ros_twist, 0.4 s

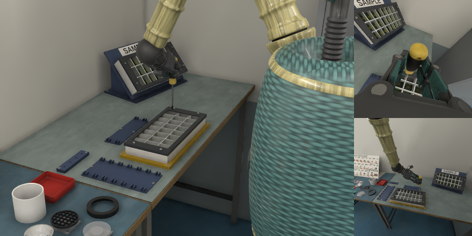R 515 -569 235, -13 -84 -53, -99 15 1, 32. Base. Camera 185 1008 790, 17 -89 -42, -98 -20 2

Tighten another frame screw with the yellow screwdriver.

twist: {linear: {x: 0.016, y: -0.087, z: 0.004}, angular: {x: 0.01, y: 0.00, z: 1.08}}
gripper: {position: 0.000}
cmd_vel: {linear: {x: 0.000, y: 0.000}, angular: {z: 0.000}}
